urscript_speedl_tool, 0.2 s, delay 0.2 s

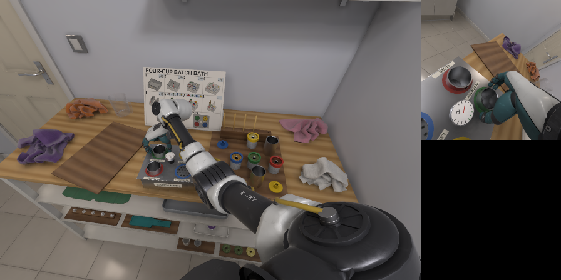R -214 600 546, 0 100 1, -100 0 0, 66, tips 15 6 124, 24 87 125, 6 87 125, -10 42 59, -21 39 53. Base. Head -37 45. Camera 695, 0 71 71, 100 0 0

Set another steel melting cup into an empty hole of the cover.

speedl(in_tool([-0.003, 0.000, -0.031, 0.00, 0.00, 0.00]), a=5)
rq_move(78)
set_thumb([0.000, 0.000, 0.000])
set_index([0.000, 0.000, 0.000])
set_middle([0.000, 0.000, 0.000])
set_ring([0.000, 0.000, 0.006])
set_little([-0.002, 0.002, 0.008])
set_base([0.000, 0.000, 0.00])
set_head([0.00, 0.00])
